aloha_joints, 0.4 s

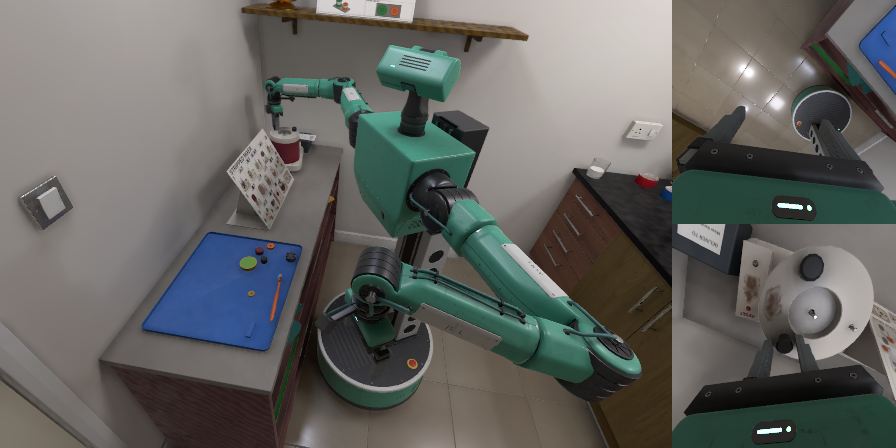R joints 81 105 -89 65 -85 84 -47, 253 -896 208, 0 0 -100, -11 99 0, 34. L joints 7 88 9 126 98 -104 37, 389 447 314, 0 0 -100, 0 -100 0, 110. Torso joints 660. Base. Camera 598 732 900, -32 -71 -63, -93 36 7
[0.116, 1.534, 0.160, 2.206, 1.709, -1.814, 0.652, 1.00, 1.418, 1.840, -1.554, 1.141, -1.484, 1.468, -0.812, 0.31, 0.660, 0.000, 0.000, 0.000]

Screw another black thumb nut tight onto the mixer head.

[0.116, 1.531, 0.159, 2.206, 1.706, -1.816, 0.652, 1.00, 1.445, 1.842, -1.572, 1.146, -1.493, 1.469, -1.699, 0.31, 0.660, 0.000, 0.000, 0.000]
